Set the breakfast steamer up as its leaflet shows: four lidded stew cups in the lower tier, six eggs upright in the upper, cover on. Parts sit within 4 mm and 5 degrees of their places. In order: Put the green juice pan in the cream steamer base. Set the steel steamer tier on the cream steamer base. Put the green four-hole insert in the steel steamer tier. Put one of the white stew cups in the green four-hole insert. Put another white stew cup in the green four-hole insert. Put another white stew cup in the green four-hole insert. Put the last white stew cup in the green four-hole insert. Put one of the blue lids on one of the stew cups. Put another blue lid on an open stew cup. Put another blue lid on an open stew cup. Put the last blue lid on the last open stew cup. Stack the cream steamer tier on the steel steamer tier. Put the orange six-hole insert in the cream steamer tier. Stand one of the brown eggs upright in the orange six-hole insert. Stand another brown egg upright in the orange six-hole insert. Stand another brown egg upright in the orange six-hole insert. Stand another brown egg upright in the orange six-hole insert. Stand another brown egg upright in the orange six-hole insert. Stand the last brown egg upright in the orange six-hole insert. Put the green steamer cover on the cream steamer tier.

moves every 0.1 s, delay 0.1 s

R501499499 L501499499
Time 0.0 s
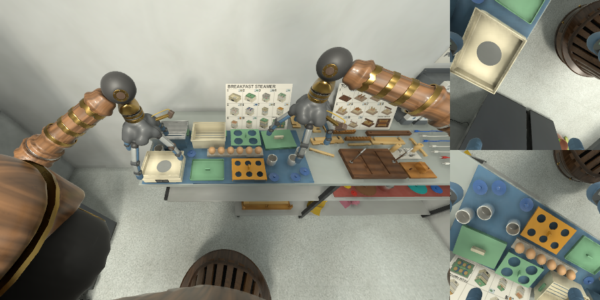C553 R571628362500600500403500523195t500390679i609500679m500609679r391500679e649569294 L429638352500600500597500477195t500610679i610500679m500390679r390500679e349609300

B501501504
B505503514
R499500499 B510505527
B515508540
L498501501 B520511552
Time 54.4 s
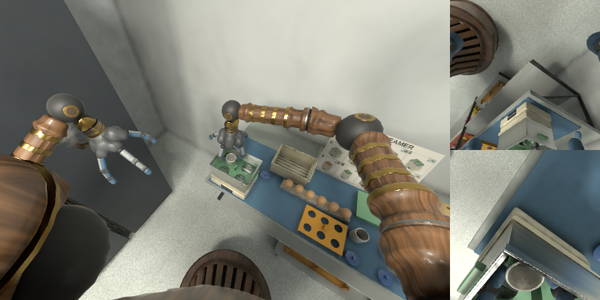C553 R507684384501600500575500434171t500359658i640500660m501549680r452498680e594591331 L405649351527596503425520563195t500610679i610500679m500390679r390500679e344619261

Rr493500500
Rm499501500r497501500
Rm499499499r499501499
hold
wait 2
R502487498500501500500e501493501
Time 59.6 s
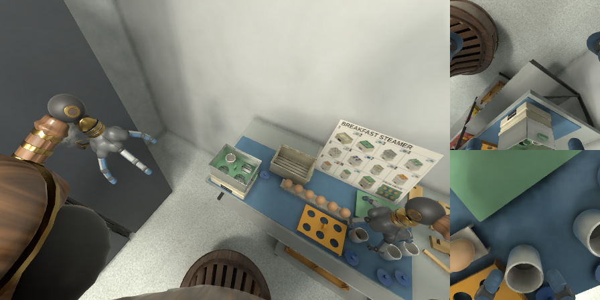C553 R654703292506600503469505405179t500359658i640500660m500557679r442499679e666586199 L404650351527596503425520563195t500610679i610500679m500390679r390500679e343619262

hold
hold
R499500500
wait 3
Rm500497501r503501501
hold
Rm500496501r504500501
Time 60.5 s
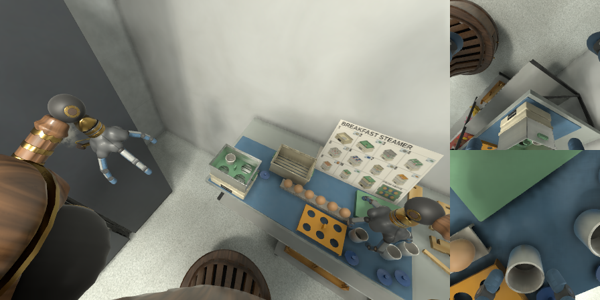C553 R654704293506600503469505405178t500359658i640500660m500556679r444500679e666587199 L404650351527596503425520563195t500610679i610500679m500390679r390500679e343619262

Rm500495500r505500500
Rm500495500r505500500
Rm500495500r505500500
Rm500495500r505500500
Rm500494499r506500499
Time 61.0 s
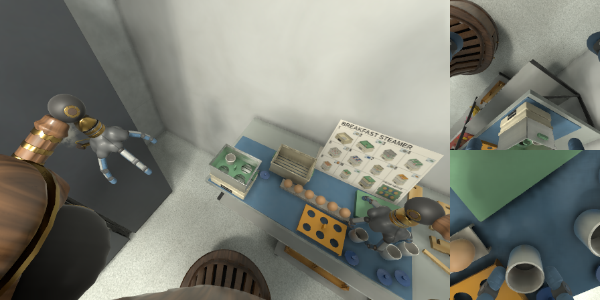C553 R654704293506600503469505405172t500359658i640500660m500550680r449500680e666587199 L404650351527596503425520563195t500610679i610500679m500390679r390500679e343619262

Rm499493498r507500498
Rm498493498r507501498
Rm497493498r507503498
Rm495494499r506505499
R500497499m496495499r505504499
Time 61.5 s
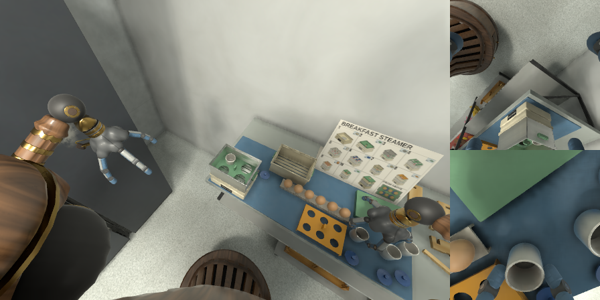C553 R654704293506600503469505405168t500359658i640500660m501547679r453498679e666587199 L404650351527596503425520563195t500610679i610500679m500390679r390500679e343619262

R499489499m497497499r503502499
R498479500m498496499r504502499
R495467502
R492458505500501500500
R483453509
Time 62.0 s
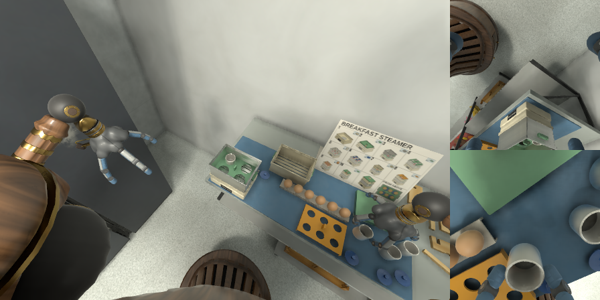C553 R652693293506600503469505405169t500359658i640500660m501547679r452498679e666581198 L404650351527596503425520563195t500610679i610500679m500390679r390500679e343619262

R474452515500500500500
R466456520500501500500
R460462524
R456468526
R453473527500501500500
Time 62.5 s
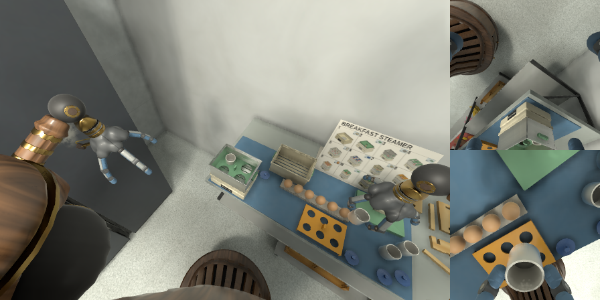C553 R633668306507600504467506406169t500359658i640500660m501547679r452498679e670569212 L404650351527596503425520563195t500610679i610500679m500390679r390500679e343619262

R451477528
R451480529
R450484530500501500500
R449486530
R449488530500501500500e488502568
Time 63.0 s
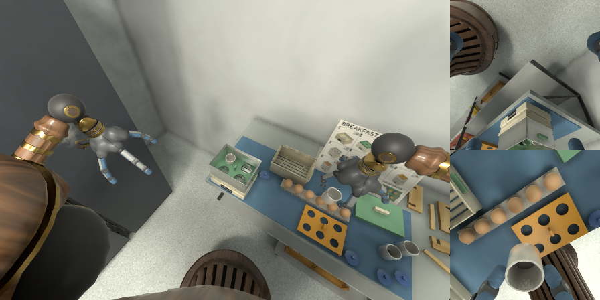C553 R609658320508600504465506407169t500359658i640500660m501547679r452498679e671570237 L404650351527596502425519563195t500610679i610500679m500390679r390500679e343619262

R449490529e483500568
R449492530500501500500e479503566
R449493530e475503564
R450494530
R449495530501501500500
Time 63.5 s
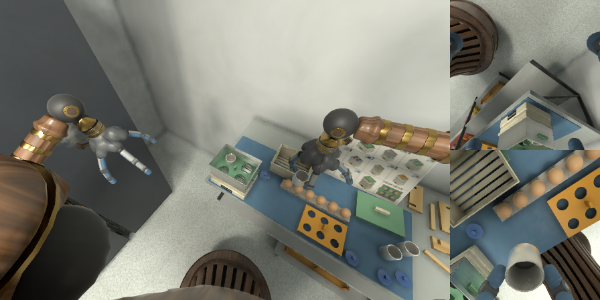C553 R581653338509600503463506407169t500359658i640500660m501547679r452498679e662569274 L404649351527596502425520563195t500610679i610500679m500390679r390500679e343618261

R449495530
R449498529
R450498529e458503548
R452499528501501500500e457500544
R457501526e461503536
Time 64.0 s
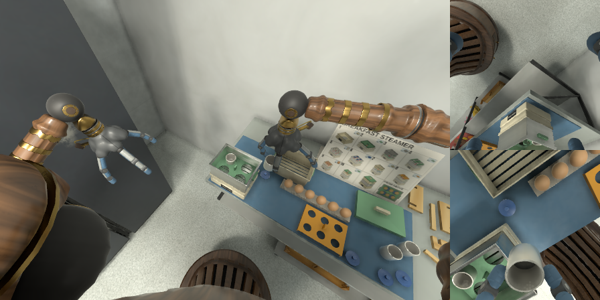C553 R553652355510599503462506408169t500359658i640500660m501547679r452498679e641572304 L404649351527596502425520563195t500610679i610500679m500390679r390500679e343619261

R462504522e465506529
R470508518
R478512513
R487513507
R494512503
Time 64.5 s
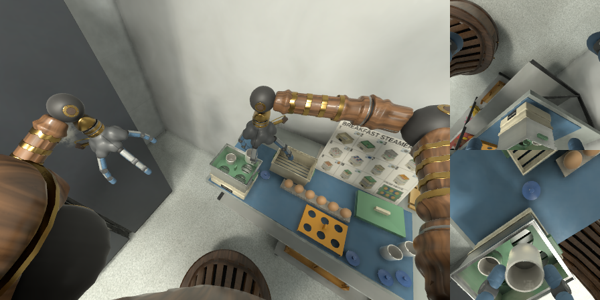C553 R536656366510599503461507408169t500359658i640500660m501547679r452498679e624575319 L405649351527596502425520563195t500610679i610500679m500390679r390500679e344619261

R499507500
R501502499
hold
hold
hold
hold
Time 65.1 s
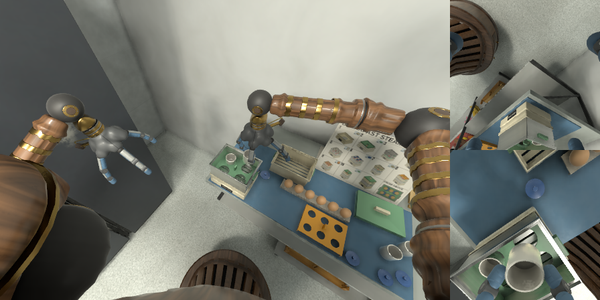C553 R535659367510599504461507408169t500359658i640500660m501547679r452498679e622577320 L405649351527596503425520563195t500610679i610500679m500390679r390500679e343619261

R502499498
R502499498500501500500
hold
hold
R501506498499500501500
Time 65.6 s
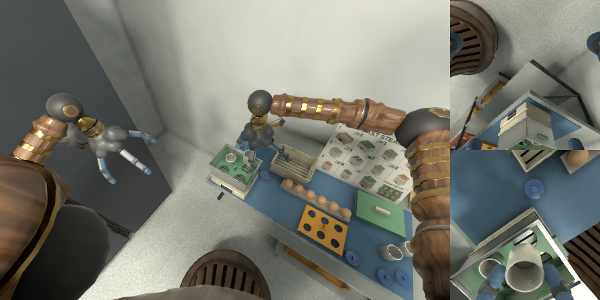C553 R535659366510599504460507408169t500359658i640500660m501547679r452498679e622577320 L405649351527596503425520563195t500610679i610500679m500390679r390500679e343619261

R501514498499500502500
R501520498500500502500e500512498
R501524499500500502500e500512498
R501525499
R500525498
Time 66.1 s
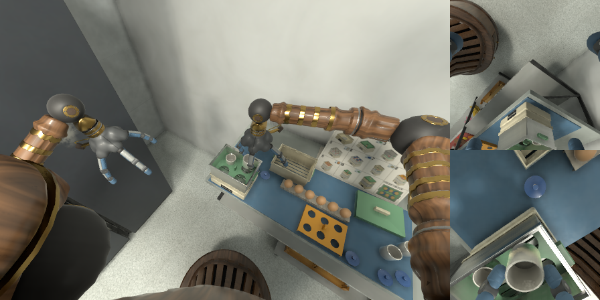C553 R535670366507600502460505408169t500359658i640500660m501547679r452498679e622582319 L405650351527596503425520563195t500610679i610500679m500390679r390500679e343619261

R501522499
R501519498
R501515498
R501512498
R501509498
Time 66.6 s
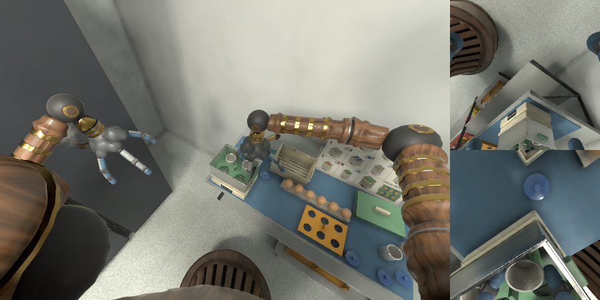C553 R535681366507600502460505408169t500359658i640500660m501547679r452498679e621589318 L405650351527596503425520563195t500610679i610500679m500390679r390500679e344619261

R500506498
hold
R501500499
R501499499
hold
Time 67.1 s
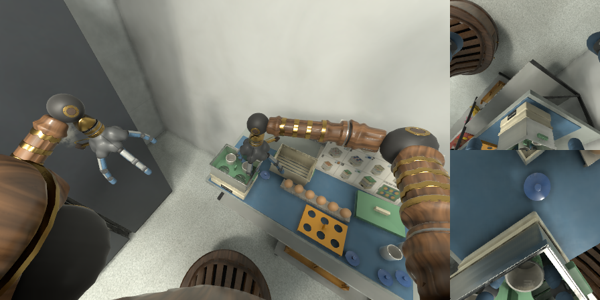C553 R535683366507600502460505408169t500359658i640500660m501547679r452498679e621591318 L405650351527596503425520563195t500610679i610500679m500390679r390500679e344619261

Rm500510500r490500500
hold
Rm500510500r490500500
Rm500506500r495501500
Rm499502500r499501500
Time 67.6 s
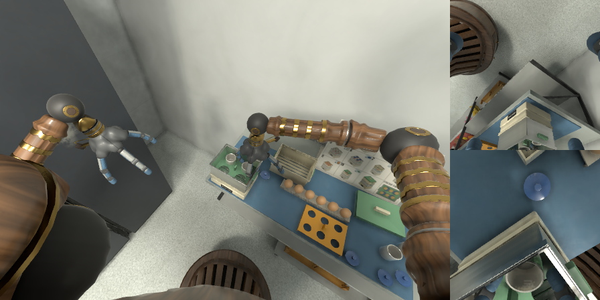C553 R535683366507600502460505408179t500359658i640500660m501557680r442498679e621591318 L405650351527596503425520563195t500610679i610500679m500390679r390500679e344619261

Rm499499500
Rr501501500
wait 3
R501488499
R502474498e501485503
R505463496e506478501
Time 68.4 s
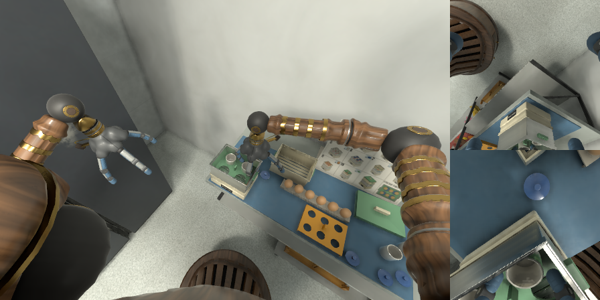C553 R535680366507600502460505408179t500359658i640500660m500557680r442500679e621591318 L405650351527596502425520563195t500610679i610500679m500390679r390500679e344619261

R512458491e513476496
R527464483e527480484
R542475473499501500500e540486471
R551486468499502501500e545491462
R553494466e543495458
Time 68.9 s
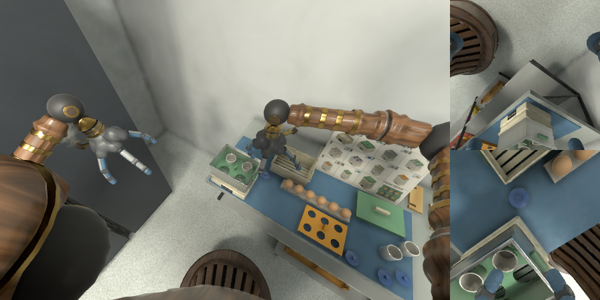C553 R549662357507600503459505409179t500359658i640500660m500557680r442500679e634579310 L405650351527596503425520563195t500610679i610500679m500390679r390500679e344619260

R553498466499501500500e542495454
R553499467499502500500e539494451
R552500466e537494447
R552500466499502501500e532496444
R553500467499502501500e529495441
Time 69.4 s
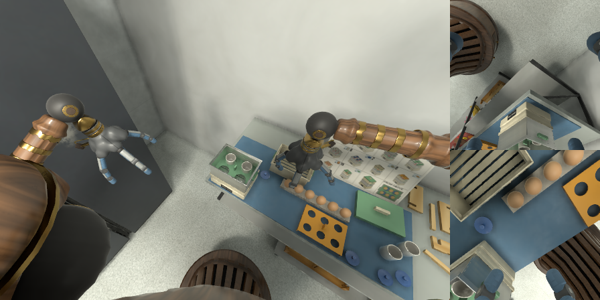C553 R576661339506600503457505410179t500359658i640500660m500557680r442500679e656576283 L404650351527596503425520563195t500610679i610500679m500390679r390500679e343619261

R553500466499502500500e526493439
R552500466499502500500e522490438
R552500467499502501500
R552500467499502501500
R552500467499502500500
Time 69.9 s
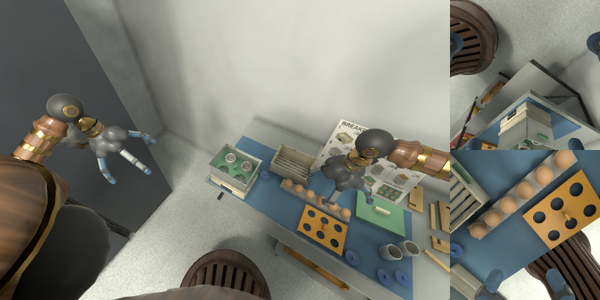C553 R605661321504600502454503411179t500359658i640500660m500557680r442500679e670572247 L404649351527596503425520563195t500610679i610500679m500390679r390500679e343619261

R552501466499502500500
R552502466499502500500e500490440
R551503467500502501500e496489444
R551504468500503500500
R551507468500503500500
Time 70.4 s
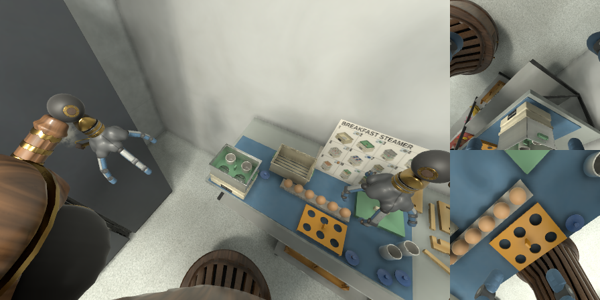C553 R633663303502600501451502413179t500359658i640500660m500557680r442500679e671567212 L404650351527596503425520563195t500610679i610500679m500390679r390500679e343619262

R550509467
R550511467500502500500
R550515468499502500500
R548521469499502500500e493485480
R545525471500502500500e497466496
